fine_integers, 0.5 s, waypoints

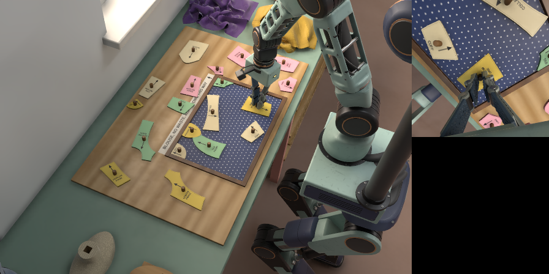R 334 -133 39, 0 0 -100, 94 -35 0, 11. Base. Camera 62 887 1220, 25 -55 -80, -91 -42 0
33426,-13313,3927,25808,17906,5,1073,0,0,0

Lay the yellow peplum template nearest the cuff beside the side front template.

33262,-11102,6628,27916,14384,17,0,32,-25,-2
